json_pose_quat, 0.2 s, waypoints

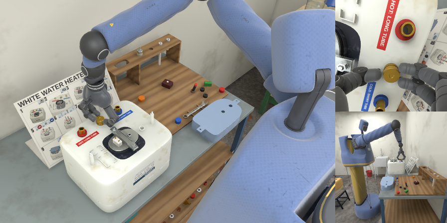R 683 101 214, 3 -2 -100, 95 30 2, 30, tips 0 -29 158, 15 23 160, -15 24 160. Base. Camera -83 527 1113, 50 -51 -70, -67 -74 7
{"arm": {"position": [0.683, 0.101, 0.214], "rotation": [0.020, 0.593, 0.805, 0.001], "gripper": 0.030, "thumb": [0.000, -0.029, 0.158], "index": [0.015, 0.023, 0.160], "middle": [-0.015, 0.024, 0.160]}, "base": [0.000, 0.000, 0.000]}

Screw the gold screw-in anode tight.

{"arm": {"rotation": [0.020, 0.594, 0.804, 0.001], "gripper": 0.036, "thumb": [0.000, -0.030, 0.159], "index": [0.015, 0.028, 0.160], "middle": [-0.015, 0.029, 0.160]}}
